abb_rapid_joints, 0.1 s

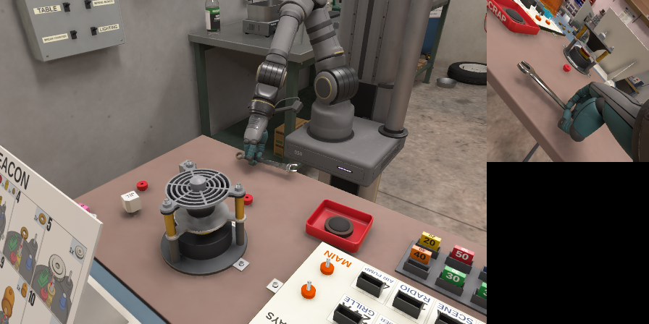R joints -73 -27 -76 136 -46 15 22, 436 -11 11, 5 6 -100, 99 15 6, 0, tips 15 33 86, 15 50 94, 4 28 70. Torso joints 446. Base. Camera 1029 445 470, -65 -55 -52, -63 77 -2
MoveAbsJ [-72.8,-26.9,-76.4,135.9,-46.0,15.4,22.0], vmax, fine, tool0;
g_MoveTo 0.0;
Set_thumb [15.3,32.9,86.2];
Set_index [15.2,49.7,93.9];
Set_middle [3.9,28.2,69.8];
Set_torso [445.5];
Set_base [0.0,0.0,0.0];

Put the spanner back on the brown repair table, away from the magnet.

MoveAbsJ [-76.3,-27.0,-81.3,136.4,-46.9,13.0,20.1], vmax, fine, tool0;
g_MoveTo 0.3;
Set_thumb [17.9,48.7,76.1];
Set_index [20.0,27.1,76.1];
Set_middle [3.9,28.7,71.0];
Set_base [0.1,0.0,0.0];
